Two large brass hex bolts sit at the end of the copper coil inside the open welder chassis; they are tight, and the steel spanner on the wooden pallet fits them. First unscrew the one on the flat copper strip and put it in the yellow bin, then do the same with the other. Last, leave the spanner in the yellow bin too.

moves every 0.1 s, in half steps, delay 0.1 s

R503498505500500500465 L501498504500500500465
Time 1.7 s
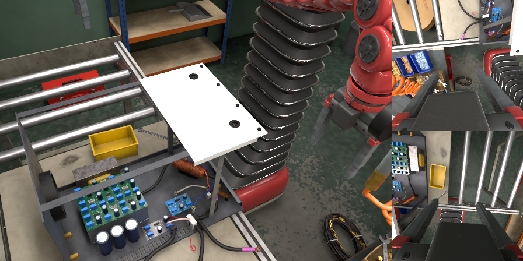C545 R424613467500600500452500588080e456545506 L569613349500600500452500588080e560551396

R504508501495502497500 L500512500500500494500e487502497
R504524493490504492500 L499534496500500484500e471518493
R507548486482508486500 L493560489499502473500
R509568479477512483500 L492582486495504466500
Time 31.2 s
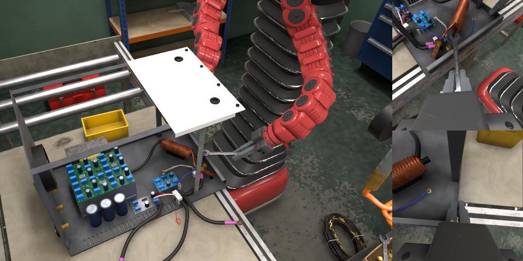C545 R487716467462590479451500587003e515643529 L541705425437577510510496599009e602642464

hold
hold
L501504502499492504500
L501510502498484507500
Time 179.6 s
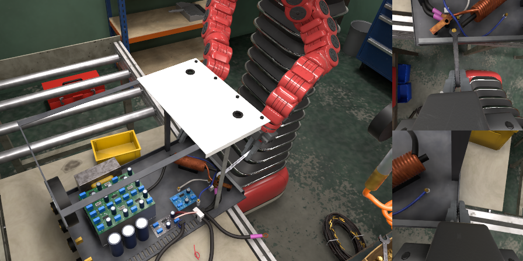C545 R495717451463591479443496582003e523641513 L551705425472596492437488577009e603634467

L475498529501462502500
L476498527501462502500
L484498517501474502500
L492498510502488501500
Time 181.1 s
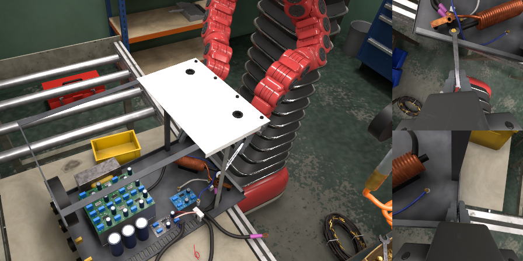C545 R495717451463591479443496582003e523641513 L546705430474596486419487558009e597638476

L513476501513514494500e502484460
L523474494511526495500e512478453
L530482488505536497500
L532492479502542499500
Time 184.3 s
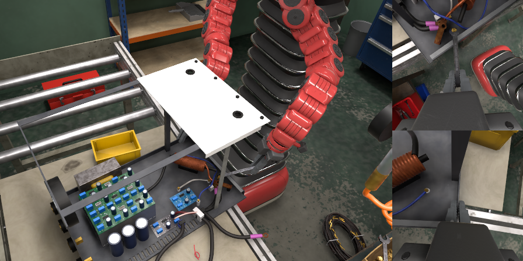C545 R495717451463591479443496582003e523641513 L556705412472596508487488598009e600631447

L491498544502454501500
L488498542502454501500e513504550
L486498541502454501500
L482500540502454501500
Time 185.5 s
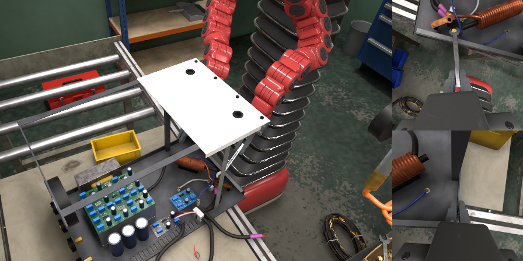C545 R495717451463591479443496582003e524640512 L546705430475596485419488558009e598637475

hold
hold
L505486503507506496500
L513476503513514494500
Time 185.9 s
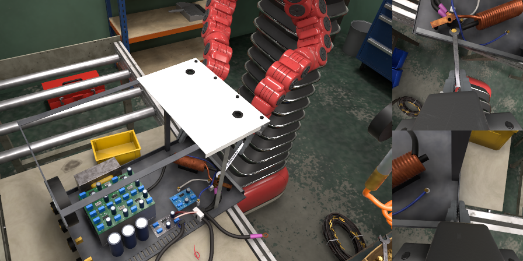C545 R495717451463591479443496582003e523640513 L546705430474596486419487558009e598637476

L524474496513526494500
L530482488505536497500
L532492479501542498500
L530498473500544500500
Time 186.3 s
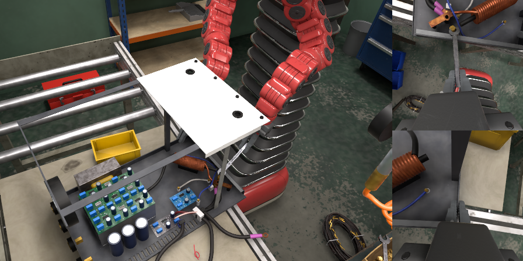C545 R495717451463591479443496582003e523641513 L550702429476597496430485569009e599635469

L526498466500544500500
L524498465498544501500
L522498465498544499500
L519496462498544499500
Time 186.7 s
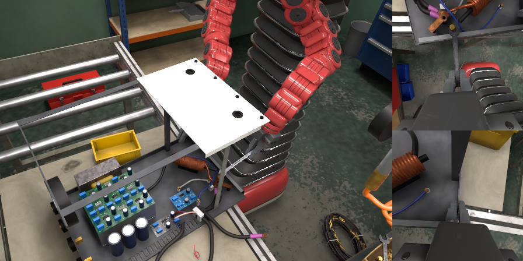C545 R495717451463591479443496582003e523641513 L555703423475597504451484586009e602632461

L514494461498544499500
L514496461499544498500
L510494460498544499500
L508494459498544501500
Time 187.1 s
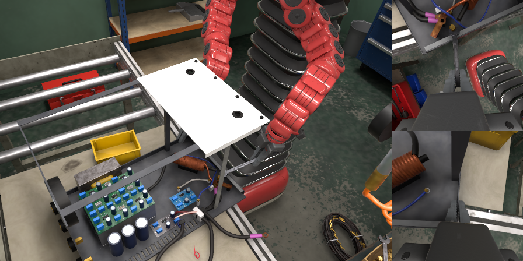C545 R495717451463591479443496582003e523641513 L557702416477597510476485596009e601630451

L504494460498546501500
L501494458498544499500
L497494459498544499500
L497496464499542498500
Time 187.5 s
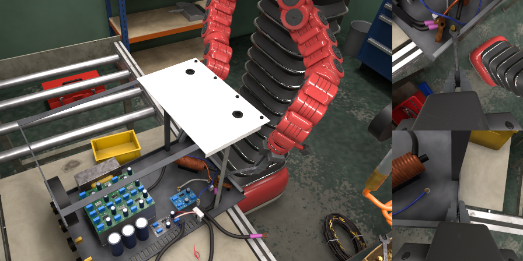C545 R495717451463591479443496582003e523641513 L558702408480597515504485599009e596628441

L495494474499530498500
hold
L498498499
L494502502498500501500
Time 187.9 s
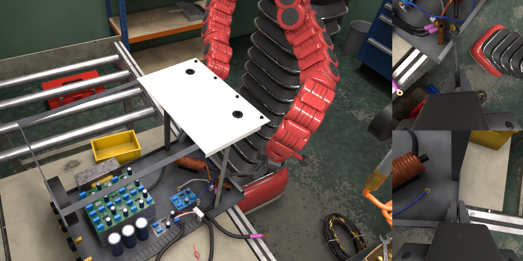C545 R495717451463591479443496582003e523641513 L557702404484597518520485597009e591626434

L490506503499500504500
L490508503500500506500
L494512502498500509500
L495514505499496511500
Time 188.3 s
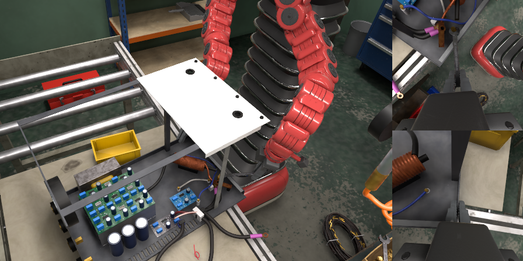C545 R495717451463591479443496582003e523641513 L555703403482597518520486597009e590627434

L500512516499482511500
L504506530500468506500
L506500540499458502500
L501498543501454502500
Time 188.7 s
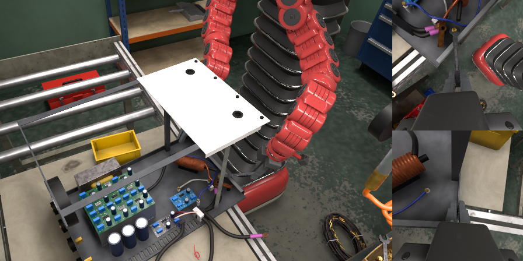C545 R495717451463591479443496582003e523641513 L556705407475596514509488599009e594629439

L499498544502454501500
L495498545502454501500
L493498543502454501500e524504552
L491498544502454501500
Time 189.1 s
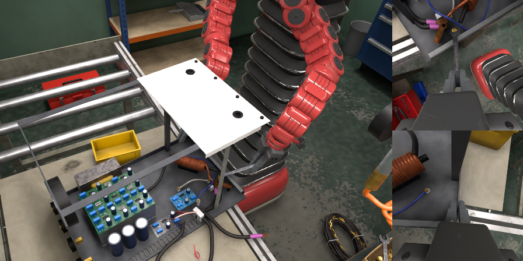C545 R495717451463591479443496582003e523640513 L555705414472596506480489597009e600631450

L488498542502454501500
L486498541502454501500
L482500540502454501500
L479498539502454501500
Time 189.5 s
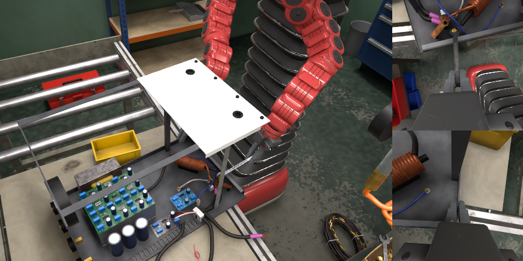C545 R495717451463591479443496582003e523640512 L553705421471596497453488587009e604632460

L477500537502454501500
L476498535502456501500
L473498532502454501500
L473498530501458502500
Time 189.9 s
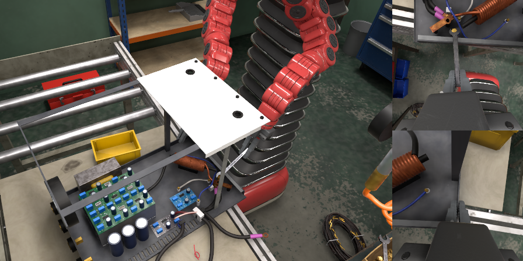C545 R495717451463591479443496582003e523640512 L549705427473596489430488570009e602635470

L481496522501470502500
hold
hold
hold
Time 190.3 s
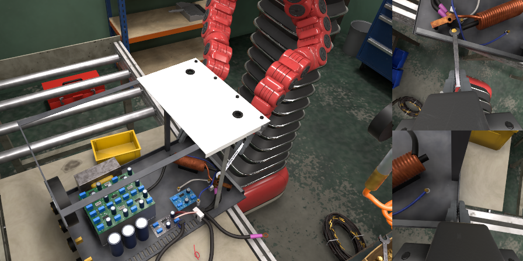C545 R495717451463591479443496582003e523641513 L546705430474596485419487558009e598637476

hold
L505486503507506496500
L511476503513512494500
L522474496511524495500
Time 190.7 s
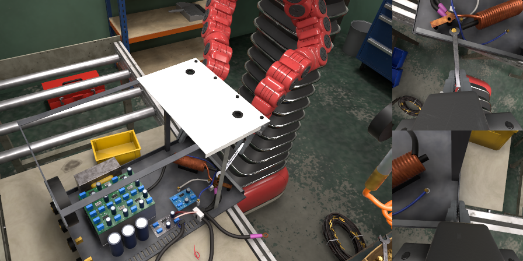C545 R495717451463591479443496582003e523641513 L546704430475596488420487559009e598637475

L530482488505534497500
L532492479502542499500
L530498473500544500500
L527498468500544500500
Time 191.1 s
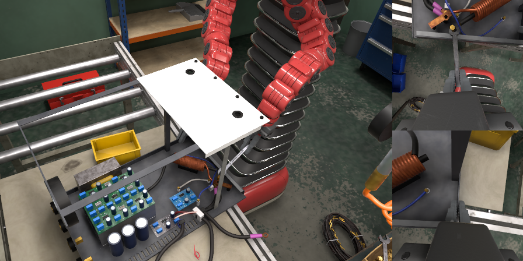C545 R495717451463591479443496582003e523641513 L551702428475597498434485574009e600634468

L524496465498544499500
L522498465498546499500
L519498464498546499500
L514496461498544499500
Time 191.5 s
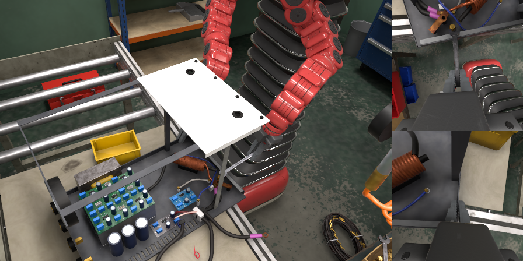C545 R495717451463591479443496582003e523641513 L555702421475597504457485589009e602631459

L514496461499544498500
L510494460498544499500
L508492459498544499500
L504494460498544499500
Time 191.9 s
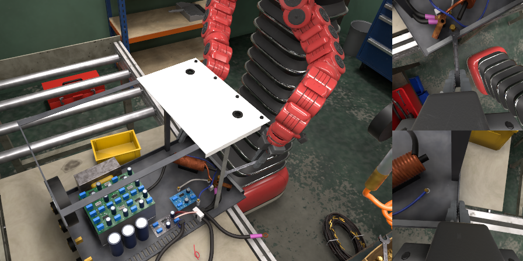C545 R495717451463591479443496582003e523641513 L557702414478597511483485597009e600629449

L501494458498544499500
L497494459498544501500
L497496464499542498500
L497494474499530498500
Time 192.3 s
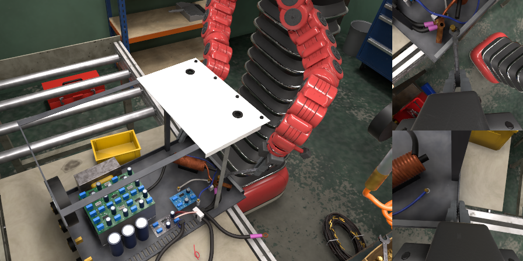C545 R495717451463590479443496582003e523641513 L558702406481597516510486598009e595627439

L497496490
L498498501
L492502502498500501500
L490504501499500502500
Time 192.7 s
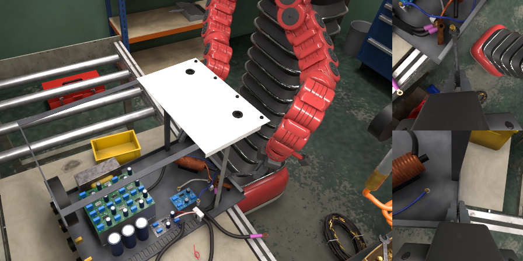C545 R495717451463591479443496582003e523641513 L557702404484597518520486597009e591626435

L490508501500500506500
L494512502501498510500
L497514505499496513500
L500512516499482511500
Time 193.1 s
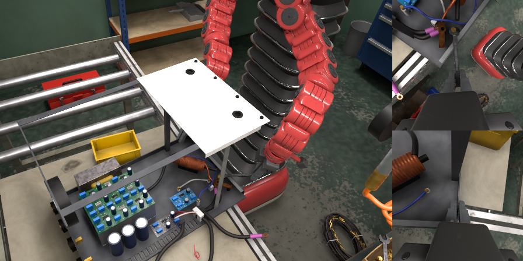C545 R495717451463591479443496582003e523641513 L555704404480596518520486597009e590627435

L504506530498468507500
L504500540499458502500
L502498545501454502500
L500498546502454501500
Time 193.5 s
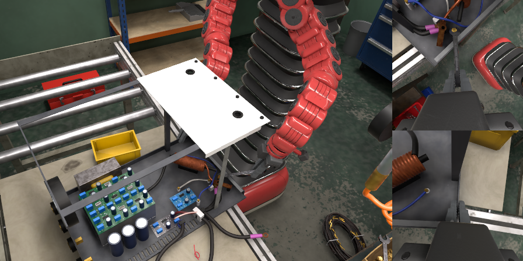C545 R495717451463591479443496582003e523640513 L556705408474596511502489599009e596630442

L495498545502454501500
L493498543502454501500e523504550
L491498544502454501500
L486498541502454501500
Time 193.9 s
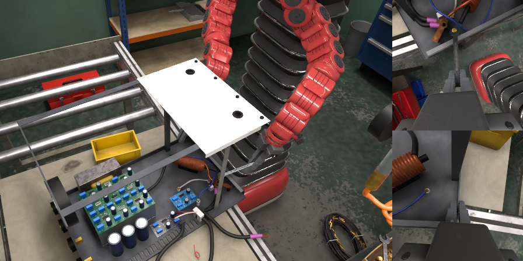C545 R495717451463591479443496582003e523640513 L555705416471596503473489596009e602631453

L484498541502454501500
L482498540502454501500
L479500539502454501500
L477500537503454503500
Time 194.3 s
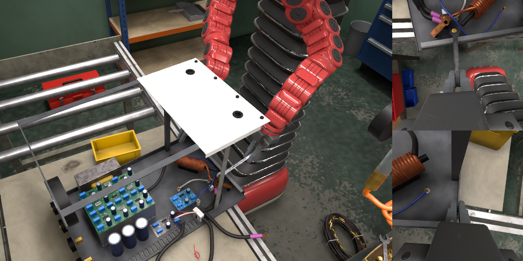C545 R495717451463591479443496582003e523641512 L552705423471596495446488584009e604632463

L474498534502454501500
L471498532502454501500
L473496530502458501500
L480496520503470503500
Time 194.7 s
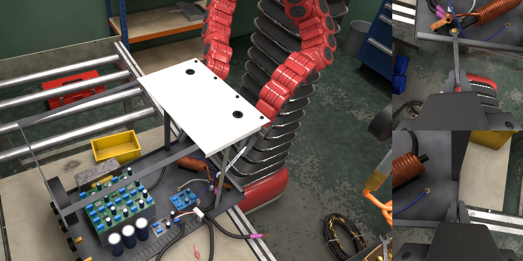C545 R495717451463591479443496582003e523641512 L548705429474596487425488565009e601635472

L490498511501486504500
hold
hold
hold
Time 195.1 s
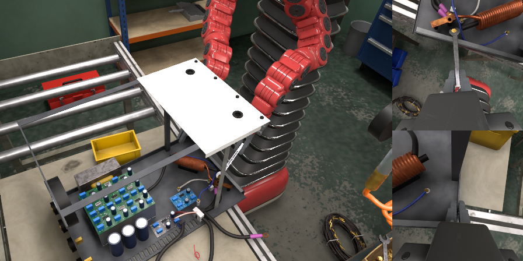C545 R495717451463591479443496582003e523641513 L546705430474595485419487557009e598637476

L505486503507506496500
L513476501513514493500
L524476496511528493500
L532482487505538497500
L532492481502542499500
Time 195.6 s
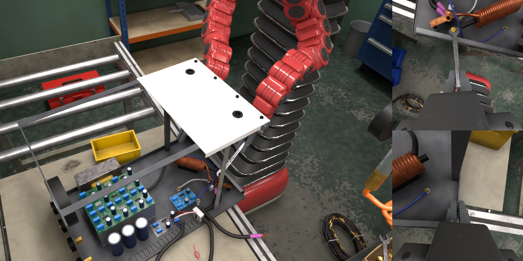C545 R495717451463591479443496582003e523641513 L548703430476597492423486563009e598636471

L531498475500544500500
L527498468498544499500
L524498465498544499500
L521498463498544499500
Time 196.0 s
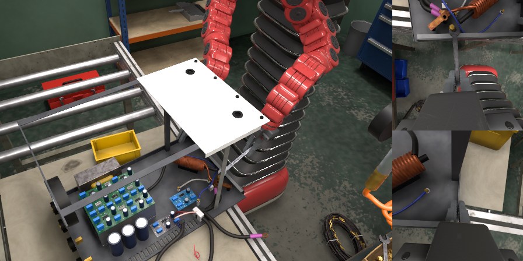C545 R495717451463591479443496582003e523641513 L553702425475597500443485581009e602632463

L519496462498544501500
L516494460498544499500
L514496461499544498500
L510494460498544499500
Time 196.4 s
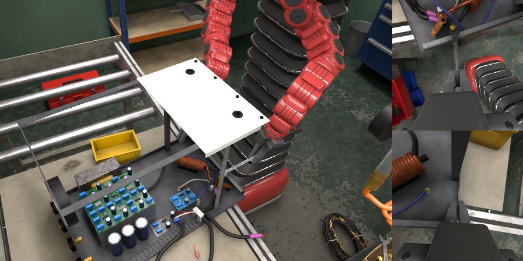C545 R495717451463591479443496582003e523641513 L556702418476597507467485593009e602630454

L506494461498544499500
L504494462498544499500
L502494460498544499500
L497492457498544499500
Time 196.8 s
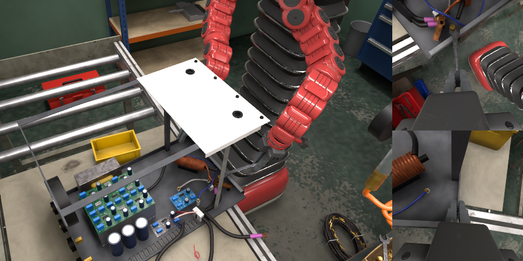C545 R495717451463591479443496582003e523641513 L558702411479597513493486599009e598628444

L496496462499542498500
L495494474499530498500
hold
L498498501
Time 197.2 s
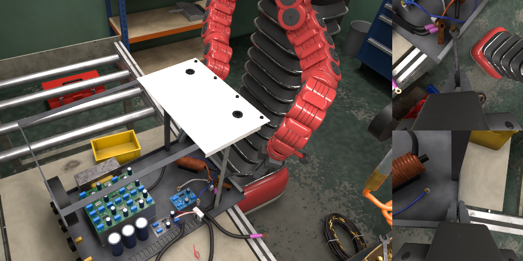C545 R495717451463590479443496582003e523641513 L557702404483597518518486597009e592626435

L494502502498500501500
L490506501499500502500
L490508501499500504500
L492512502500498508500
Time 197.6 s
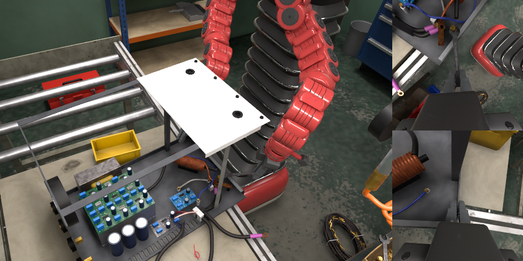C545 R495717451463591479443496582003e523641513 L556702404483597517520486597009e591627435

L497514505499496513500
L502512516499482511500
L504506530498468507500
L504500540499458504500
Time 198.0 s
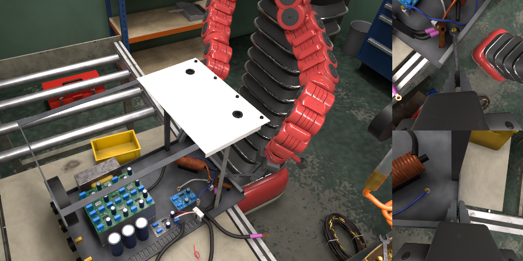C545 R495717451463591479443496582003e523641513 L555705404478596516518488598009e592629437

L501498543501454502500
L499498544502454501500
L495498545502454501500
L493498543502454501500e524502552
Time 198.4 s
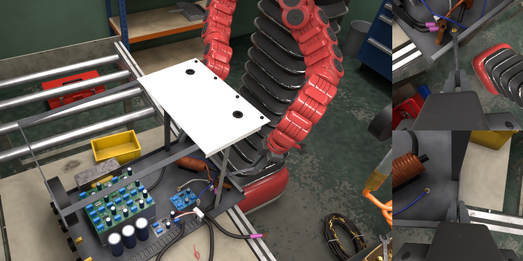C545 R495717451463591479443496582003e523641513 L556705411473596508491489599009e600631447

L491498544502452501500
L486498541502454501500
L484498541502454501500
L482498540502454501500
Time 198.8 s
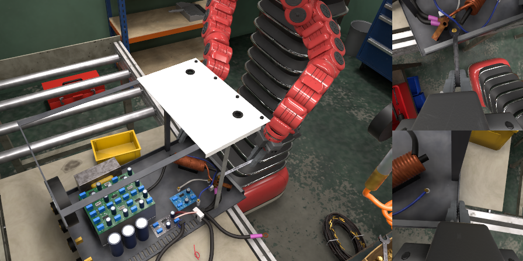C545 R495717451463591479443496582003e523640512 L554705418471596500463489592009e603631458

L479500539502454501500
L477500537503454503500
L474498534502454501500
L473498532502454501500
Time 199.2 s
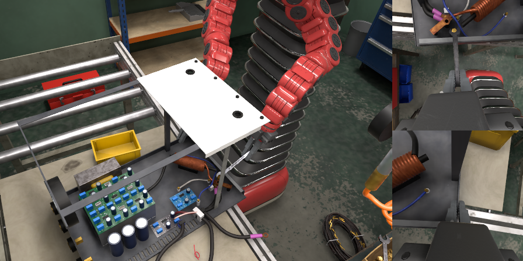C545 R495717451463591479443496582003e523640512 L551705425472596492438489578009e603633467

L473498530501458502500
L480498520501470502500
L490498511
hold
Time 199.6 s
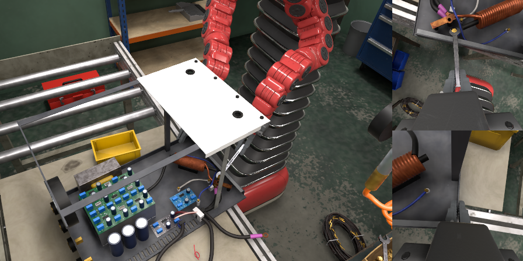C545 R495717451463591479443496582003e523640512 L546705430475596485420488559009e598637476

hold
hold
L505486503508506498500
L513476501513514494500
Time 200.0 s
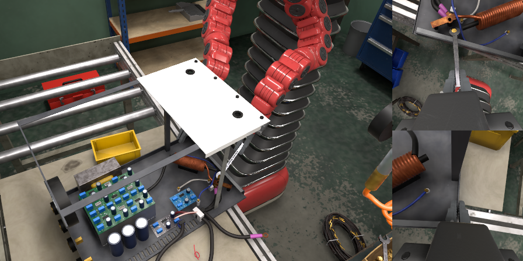C545 R495717451463591479443496582003e523640513 L546705430474595485419487557009e598637476

L524476496511526495500
L530482488505536497500
L532492481502542499500
L530498473499544498500
